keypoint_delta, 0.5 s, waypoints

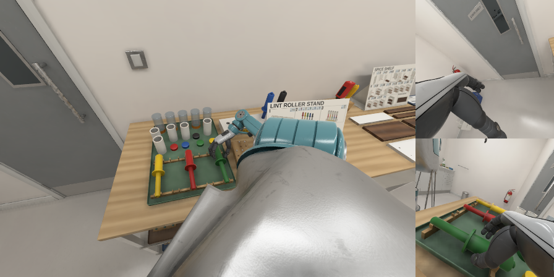R 61 568 430, -10 91 -41, -96 -20 -21, 48, tips 15 15 124, 21 78 126, 4 78 126. L -536 89 -141, 0 100 0, 85 0 -53, 96, tips 15 12 123, 21 -106 124, 4 -106 125. Base. Head -58 46. Camera 617, 0 72 70, 100 0 0

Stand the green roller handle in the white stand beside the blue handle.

R500508500492498498508502502t500506500i500494500m500494500 L500500500 B500500500
